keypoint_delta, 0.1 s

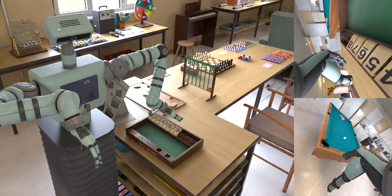R -186 592 631, 0 100 0, 68 0 -73, 81, tips 13 -10 103, 20 89 104, 5 90 105. L 194 865 1264, 53 68 51, -69 0 72, 37, tips 13 -15 104, 20 -64 105, 5 -64 105. Base. Camera 973, 1 50 87, 100 -1 0

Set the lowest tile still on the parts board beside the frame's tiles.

R500500500500500501500500501t500500500i500500500m500500500 L519483578476529477477528479t500500500i500500500m500500500
